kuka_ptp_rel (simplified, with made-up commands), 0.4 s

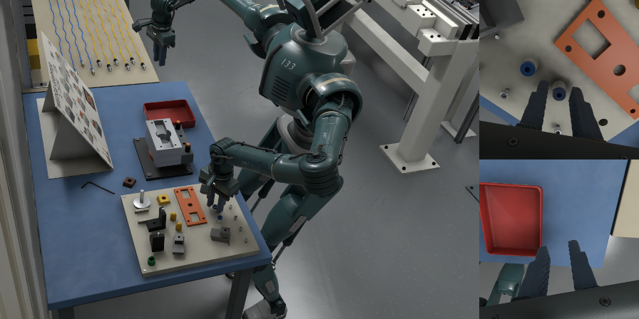R joints 107 74 -100 115 -83 93 -156, 392 -340 164, 1 0 -100, 29 -96 0, 24. L joints 102 58 -123 123 83 -68 94, 364 242 26, 0 0 -100, 50 -87 0, 26. Torso joints 416. Base. Camera 821 1250 1155, -34 -68 -65, -93 34 13

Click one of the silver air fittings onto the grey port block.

R: PTP_REL {A1 0.27, A2 -0.13, A3 0.21, A4 -0.16, A5 0.29, A6 0.41, A7 0.00}
L: PTP_REL {A1 0.30, A2 -0.31, A3 -0.63, A4 -0.31, A5 0.17, A6 0.47, A7 -0.08}
L: GRIP(0.3)
SET_torso({t1 -3.0})
